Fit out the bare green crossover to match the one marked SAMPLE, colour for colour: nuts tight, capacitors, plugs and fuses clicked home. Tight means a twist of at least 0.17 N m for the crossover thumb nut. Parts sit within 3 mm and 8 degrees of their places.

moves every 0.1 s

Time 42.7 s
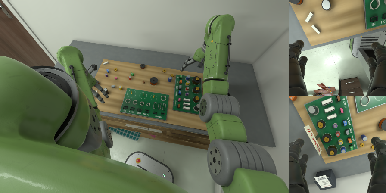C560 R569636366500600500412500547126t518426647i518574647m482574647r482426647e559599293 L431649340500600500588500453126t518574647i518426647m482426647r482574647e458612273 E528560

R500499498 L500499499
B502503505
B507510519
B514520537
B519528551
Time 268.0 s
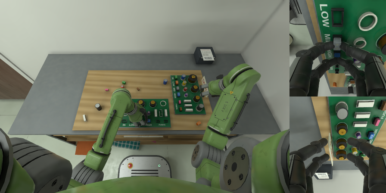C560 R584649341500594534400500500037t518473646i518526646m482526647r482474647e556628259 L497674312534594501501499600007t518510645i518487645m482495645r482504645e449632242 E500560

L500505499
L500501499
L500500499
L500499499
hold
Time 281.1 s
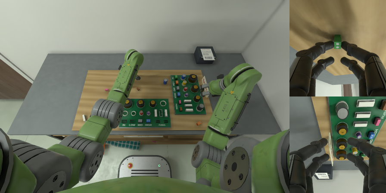C560 R584649341500594534400500500037t518473646i518526646m482526647r482474647e555627258 L461675380459590516463499407011t519513647i518486647m482486646r482513646e465615296 E500560

Li500500499m500504500r500496500
Lt500501499m500504500r500496500
Lm500504500r500496500
Lm500505500r500496500
Lm500505500r500496500
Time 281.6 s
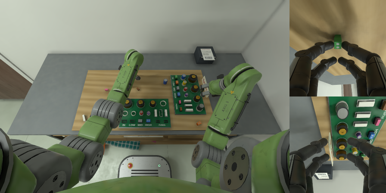C560 R584649341500594534400500500037t518473646i518526646m482526647r482474647e555627258 L461675380459590516463499407013t519514646i518485647m482492647r482508646e465615296 E500560

Lm500505500r500496500
Lt500489495i500517493m500515492r500485492
L499497499t500477489i500533482m500530480r500470480
L499493498t500469481i500542470m500540467r500460467
L500484494500499500500r500461469
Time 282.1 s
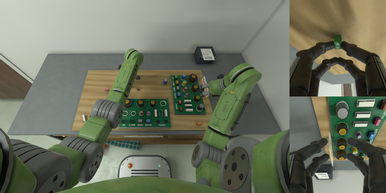C560 R584649341500594534400500500037t518473646i518526646m482526647r482474647e555627258 L461673380459590516463499407007t519511645i518488645m482496645r482505645e465615296 E500560

L501477487500498500500i500541471r500461469
L502475468500495500500m500539469
L503477450500492500500
L504483440500490500500
L504489438499490500500
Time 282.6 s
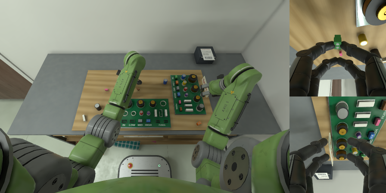C560 R584649341500594534400500500037t518473646i518526646m482526647r482474647e555627258 L463661357458590512474501403007t519511645i518488645m482496645r482505645e463617280 E500560

L504494438499490501500e492502460
Re500499500 L504497437498489501500e491500459
L504500437498489500500
L504503438498489500500
L503507442499489500500
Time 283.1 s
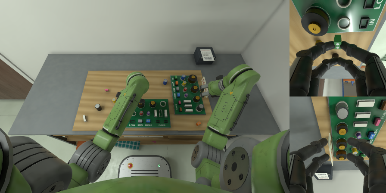C560 R584650341500594534400500500037t518473646i518526646m482526647r482474647e555628258 L465662324457590504492501400007t519511645i518488645m482496645r482505645e456617257 E500560

L503510449499491501500e486495470
L502516466498494501500
L500520483
L499515494499498500500
L500507498
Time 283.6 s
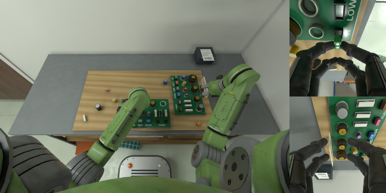C560 R584650341500594534400500500037t518473646i518526646m482526647r482474647e555628259 L466670312456590500500500400007t519511645i518488645m482496645r482505645e451618247 E500560

hold
hold
hold
L499501498500501499500
L499503498500502500500
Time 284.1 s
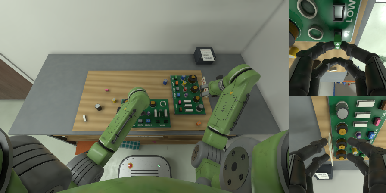C560 R584650341500594534400500500037t518473646i518526646m482526647r482474647e555628259 L466670311456590500499500400007t519511645i518488645m482496645r482505645e451618247 E500560

L499504498500502500500
L500503499
L500504499
L500505499
L499506498
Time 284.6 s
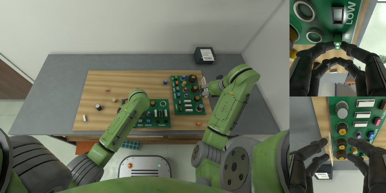C560 R584650341500594534400500500037t518473646i518526646m482526647r482474647e555628259 L466673311456590501497500400007t519511645i518488645m482496645r482505645e451619247 E500560

L498506498
hold
hold
hold
L498506498
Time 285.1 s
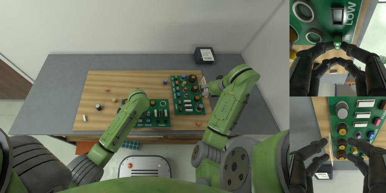C560 R584650341500594534400500500037t518473646i518526646m482526647r482474647e555628259 L466673311457590501497500400007t519511645i518488645m482496645r482505645e451620246 E500560

L498508498
L498509497
L497510497
L497508498t500472483
L497507498
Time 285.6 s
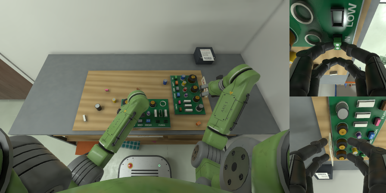C560 R584650341500594534400500500037t518473646i518526646m482526647r482474647e555628259 L466674312457590502497501400007t519510645i518488645m482496645r482505645e450621246 E500560

L498504498
L499501499
L499499499
L500498499
hold
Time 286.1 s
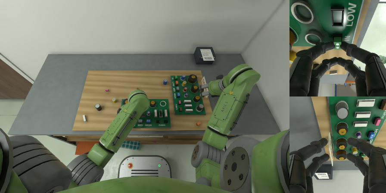C560 R584650341500594534400500500037t518473646i518526646m482526647r482474647e555628259 L466674311457590501497500400007t519511645i518488645m482496645r482505645e451620246 E500560

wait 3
L500500499t500484492i500524488m500522487r500478487
L500501499t499500500i500501500m500501500r500499500
Lt500501500i500499500m500499500r500501500
Lt500501500i500499500m500499500r500501500
L499501499t500501499i500499499m500499499r500501499
L499501499t500502500i500498500m500498500r500502500
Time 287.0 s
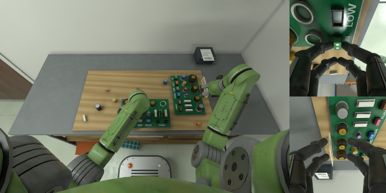C560 R584650341500594534400500500037t518473646i518526646m482526647r482474647e555628259 L466674311456590501497500400013t519513645i518485646m482493646r482507646e451620246 E500560

Lt500509500i500493500m500489500r500511500
Lt500509501i500492501m500488501r500512501
L500495499t500506501i500495501r500509501
L500484500t500507501i500493501m500490501r500510501
L494476506500498501500t500511500i500489500m500487500r500513500
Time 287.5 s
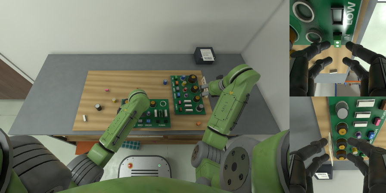C560 R584650341500594534400500500037t518473646i518526646m482526647r482474647e555628259 L466671311456590501497500400030t519523646i518477647m482480647r482519646e451619246 E500560

L479477520500494504500t500512500i500488500m500486500r500514500
L464482528500491506500t500507500i500493500m500490500
L452488524499490507500i500497500e504503517
L444494516499489507500e499503512
L441498509500488508500
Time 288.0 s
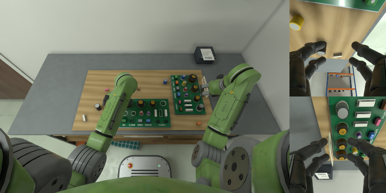C560 R584649341500594534400500500037t518473646i518526646m482526647r482474647e555628259 L446662322449585492514499401051t519534646i518467647m482467647r482533646e453616254 E500560

L441500504500488508500
L441504499499488508500e494504508
L443507496498489508500
L449511491498489508500
L461515486498491507500
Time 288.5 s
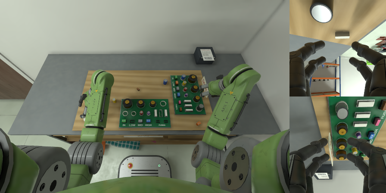C560 R584650341500594534400500500037t518473646i518526646m482526647r482474647e555628259 L415666321441577476536499407051t519534646i518467647m482467647r482533646e450619259 E500560

L480517484499495505500
L493514485500497503500
L499507491
hold
hold
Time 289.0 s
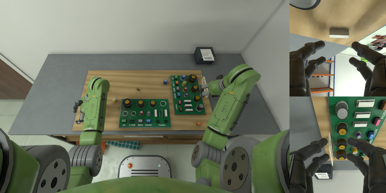C560 R584650341500594534400500500037t518473646i518526646m482526647r482474647e555628259 L409671316439574472542500409051t519534646i518467647m482467647r482533646e449622257 E500560

L500500499
L499503498500501500500
L499510497500502500500
L500513497500502500500
L500510498
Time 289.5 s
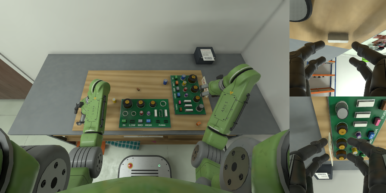C560 R584650341500594534400500500037t518473646i518526646m482526647r482474647e555628259 L409675316439574473540499408051t519534646i518467647m482467647r482533646e450623256 E500560

L500506499
hold
hold
L500500498t500499500i500502500m500502500r500499500
Lt500493500i500507500m500507500r500493500
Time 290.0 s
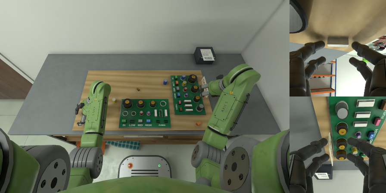C560 R584650341500594534400500500037t518473646i518526646m482526647r482474647e555628259 L409676315439574473540500408051t519534646i518467647m482467647r482533646e449624255 E500560

L500500499t500488500i500512500m500512500r500488500
Lt500489500
Lt500493498i500512497m500512497r500489497
Lt500482493i500529488m500526489r500475490
Lt500470486i500544476m500538478r500463479
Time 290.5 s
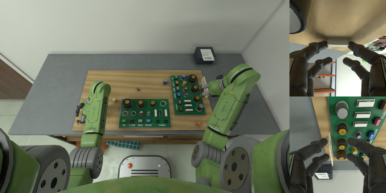C560 R584650341500594534400500500037t518473646i518526646m482526647r482474647e555628259 L409676315439574473540500408035t519526646i518475647m482486644r482515643e449624255 E500560

Lt500468485i500544475m500532480r500468481
Lt500467485i500545475m500522487r500477487
L500497499t500469486i500543477m500520489r500479489
L500494500500501500500t500470487i500542478m500519490r500481490
L499487506500503500500t500471488i500541480m500518491r500482491
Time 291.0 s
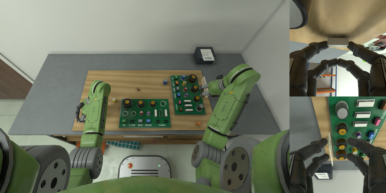C560 R584650341500594534400500500037t518473646i518526646m482526647r482474647e555628259 L409675316438574474538499408033t519525646i518476646m482495640r482505640e450623255 E500560

L501479514500508500500t500473489i500539482m500516492r500484492
L516475523500522500500t500474490i500537483m500515492r500485492
L532476528500536500500t500475491i500536485m500513493r500487493
L544480527501542500500t500477492i500534486m500511494r500488494
L550486524501543500500t500478492i500533487m500510495r500490495
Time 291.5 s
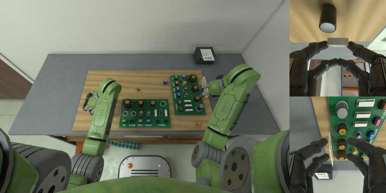C560 R584650341500594534400500500037t518473646i518526646m482526647r482474647e555628259 L424663330434574511484500401034t519525646i518475646m482495640r482506641e450623250 E500560

L551491526500540500500t500479493i500531488m500508496r500491496
L551494529500536500500t500481494i500529489m500507497r500493497
L552495529500534500500i500528490m500506497r500494497
L553496527500534499500t500482494i500527491m500505498r500495498
L555496523501534499500t500483494i500525491m500503498r500497498
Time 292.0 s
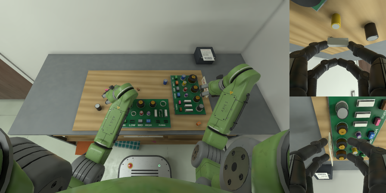C560 R584650341500594534400500500037t518473646i518526646m482526647r482474647e555628259 L454660346455574549426499433034t519525646i518475647m482494641r482506641e451625246 E500560

L556497519501535499500t500484495i500524492m500502499r500498499
L557498515500537499500t500485495i500523492m500501499r500499499
L558498512500538499500
L558499508500541499500m500502499r500498499
L558499504500544499500t499483495i500525492m500504499r500496499
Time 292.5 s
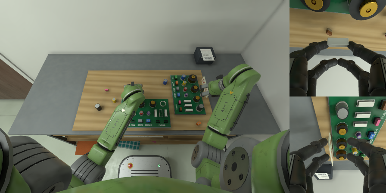C560 R584650341500594534400500500037t518473646i518526646m482526647r482474647e555628259 L486659354498575566400498498034t519525646i518475647m482494641r482507641e451626246 E500560

L556500495500547499500t499482494i500526491m500505498r500495498
L552501486500550498500
L546502474500550498500t500484494i500525491m500504498r500496498
L541503465500550498500t501485495i500523492m500502499r500498499
L536506459500550499500i500522493m500501500r500499500
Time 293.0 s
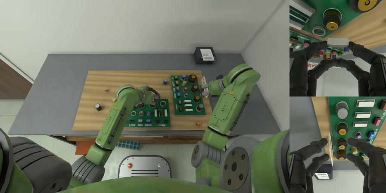C560 R584650341500594534400500500037t518473646i518526646m482526647r482474647e555628259 L514660341551575542438499578034t518525647i518475647m482494641r482507641e450627246 E500560

L532508458499548499500t500486496
L528512464499545499500
L523516472499540499500
L511519481499526499500i500521494m500501500r500499500
L500518488499511499500t500487496i500520494m500499500r500501500
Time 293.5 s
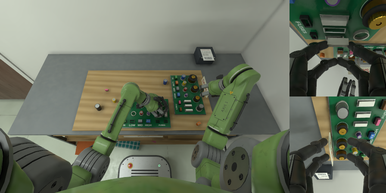C560 R584650341500594534400500500037t518473646i518526646m482526647r482474647e555628258 L526669324566575501499499600035t518525647i518475647m482493642r482508642e453628253 E500560

L496513493i500519494
L498505497t500488496i500518494m500499500r500501500
L499501498
Lt500486495i500521493m500501499r500499499
Lt500485496i500522493m500503499r500497499
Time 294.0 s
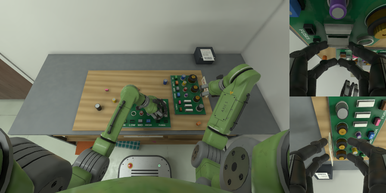C560 R584650341500594534400500500037t518473646i518526646m482526647r482474647e555628259 L525671324567574500500500600035t518525647i518475647m482493641r482508642e453628252 E500560

L500500500t500484495i500523492m500504498r500496498
Lt500483495i500525491m500505498r500495498
L500501499i500524491m500504498r500496498
L501503499t500484495i500523492m500502499r500498499
L500504499t500486496i500522493m500501500r500499500
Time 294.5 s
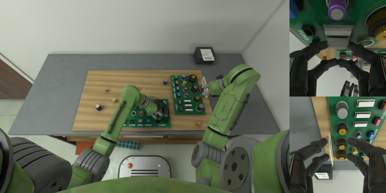C560 R584650341500594534400500500037t518473646i518526646m482526647r482474647e555628259 L526672324567574500500500600034t518525647i518475647m482494641r482507641e453629253 E500560

L500504499i500521493m500500501r500500501
L499504499t500487496i500520494m500499501
L499504499i500519494r500501500
Lt500488496i500518494m500498500r500502500
Lt500489497i500516496m500497501r500503501
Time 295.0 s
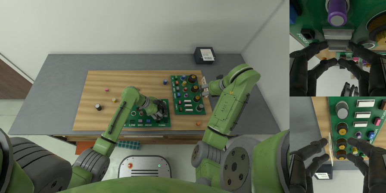C560 R584650341500594534400500500037t518473646i518526646m482526647r482474647e555628259 L526674324567574500500500600035t518525647i518475647m482492642r482509642e453629253 E500560

hold
Lt500487496i499519494m500501499r500499499
Lt500490497i500516496r500498499
L500499499t500497499i500505499m500501500r500499500
Lt500501500i500499500m500499501r500501501
L500499499t500501500i500499500m500497501r500503501
Lt500502500i500498500m500497500r500503500
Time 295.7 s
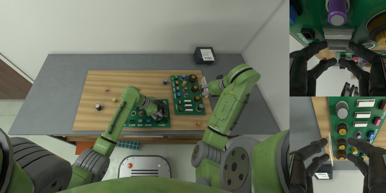C560 R584650341500594534400500500037t518473646i518526646m482526647r482474647e555628259 L526674324567574500500500600038t518527647i518473647m482491643r482510643e453629253 E500560

Lt500502500i500498500m500496500r500504500
L499499499t500505500i500495500m500491501r500509501
Lt500508500i500492499m500481503r500518503
Lt500506500i500495499m500481503r500518503
L500496500t500494500i500505500m500492503r500507503
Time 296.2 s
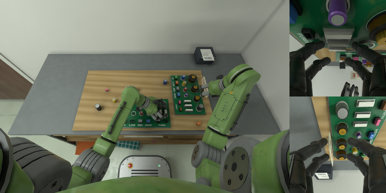C560 R584650341500594534400500500037t518473646i518526646m482526647r482474647e555628259 L526674324567574500500500600053t518535647i518466647m482474645r482526645e453629253 E500560

L499484500500499500500t500494500i500505500r500500501
L495474504500497501500t500494500i500505500m500503501
L483475521499489506500t500495499i500506499m500505499r500494499
L471481538498481510500t500488497i500516496m500515496r500484496
L465489547498477512500t500499500i500502500m500501500r500501500
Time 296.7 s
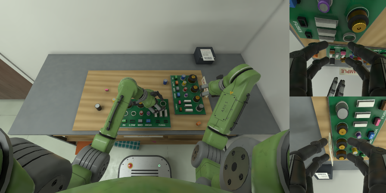C560 R584650341500594534400500500037t518473646i518526646m482526647r482474647e555628259 L519664333560580509484501599032t518524646i518477646m482478646r482521646e454626256 E500560

L463496550497476512500m500496501r500505501
L462501550496475512500
L463503548496476512500
L465507545495477511500
L470511539495480509500
